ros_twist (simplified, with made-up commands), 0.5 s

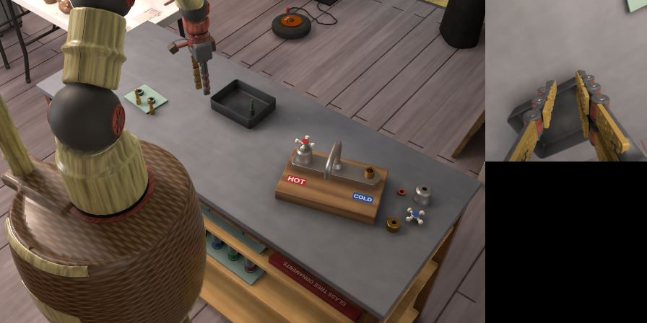R 651 238 122, 1 -1 -100, 56 83 0, 28. Base. Camera -399 -637 1178, 57 40 -72, 54 -84 -4

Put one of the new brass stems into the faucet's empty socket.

twist: {linear: {x: -0.132, y: 0.231, z: -0.016}, angular: {x: 0.01, y: 0.01, z: 1.18}}
gripper: {position: 0.028}
cmd_vel: {linear: {x: 0.000, y: 0.000}, angular: {z: 0.000}}
